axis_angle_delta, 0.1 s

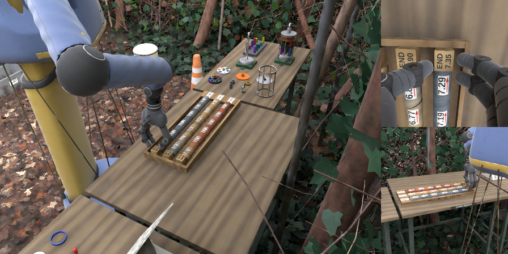R 420 -366 71, -6 -4 -100, -86 51 3, 34, tips 0 -28 175, 15 28 178, -15 28 178. Base. Camera 605 -1410 953, -3 79 -61, 100 1 -4

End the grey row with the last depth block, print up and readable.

position: 0.0 0.0 2.8; rotation: -0.76 0.61 -0.23 0.2; gripper: 3.6; thumb: 0.0 -0.2 0.1; index: 0.0 0.2 0.0; middle: 0.0 0.1 0.0
base: 0.0 0.0 0.0
